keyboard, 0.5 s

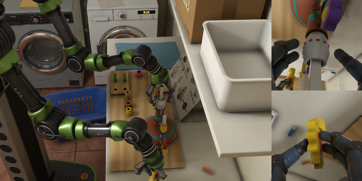R 72 1061 722, 11 99 11, -71 0 71, 11, tips 0 -15 146, 12 11 146, -12 14 146. L 112 1015 1085, 9 92 -38, 97 0 23, 57, tips 0 38 145, 12 -36 147, -12 -37 147. Base. Camera 1233, 0 66 75, 100 0 0

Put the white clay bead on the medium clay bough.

R> x11 L> a21 r38 w26 i3 e1 z6
